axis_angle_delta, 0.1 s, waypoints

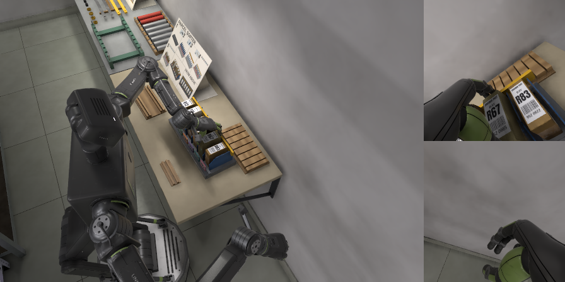R 521 -322 262, 2 1 -100, 100 1 2, 26, tips 15 26 125, 24 67 125, 6 67 125, -10 40 66, -22 39 59. L 430 250 151, 7 3 -100, -95 -30 -8, 96, tips 14 9 124, 24 -101 124, 6 -101 126, -10 -40 61, -21 -40 55. Base. Camera 249 -611 1326, 13 58 -81, 98 -20 1

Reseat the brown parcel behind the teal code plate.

right position: 0.0 0.0 0.0; rotation: -0.07 -0.31 -0.95 0.9; gripper: 2.6; thumb: 0.0 0.0 0.0; index: 0.0 0.1 0.0; middle: 0.0 0.0 0.0; ring: 0.0 0.0 0.0; little: 0.1 0.0 -0.1
left position: 0.0 0.0 0.3; rotation: -0.43 -0.90 -0.08 0.1; gripper: 8.2; thumb: 0.0 -1.6 0.3; index: -0.1 1.2 0.2; middle: 0.0 0.7 0.1; ring: 0.0 0.0 -0.2; little: 0.0 0.0 -0.1
base: 0.0 0.0 0.0
